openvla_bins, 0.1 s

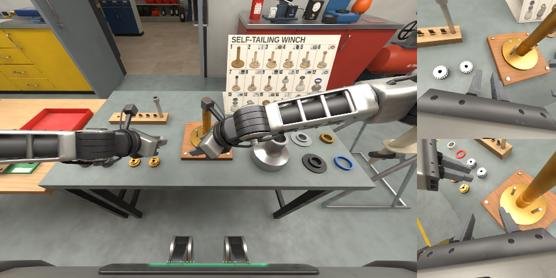R -31 20 444, -55 25 80, 51 -66 55, 54. L -168 4 486, 29 -4 96, 90 34 -26, 21. Base. Head 0 50. Camera 470, 0 -64 -77

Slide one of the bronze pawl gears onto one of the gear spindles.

112 133 130 127 126 128 125 116 132 126 127 135 137 48 128 128 128 128 128
